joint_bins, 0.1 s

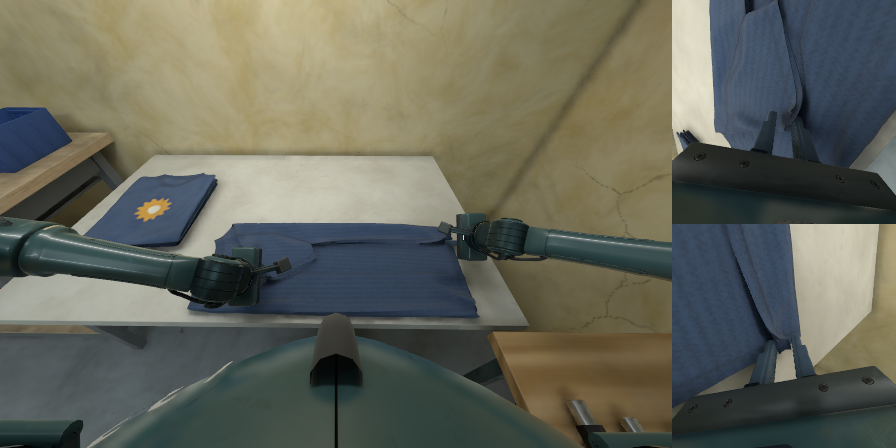R joints 80 66 -110 107 -150 40 -15, 530 -324 829, 67 2 -74, 74 0 67, 22. L joints 86 49 -121 132 -152 71 12, 404 183 831, 55 1 -84, -84 -1 -55, 22. Torso joints 380. Base. Head 0 46. Camera 110 0 1309, 70 0 -72, 0 -100 0

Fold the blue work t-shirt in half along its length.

128 130 128 131 129 129 127 52 128 129 128 130 127 130 129 50 128 128 128 128 128 128
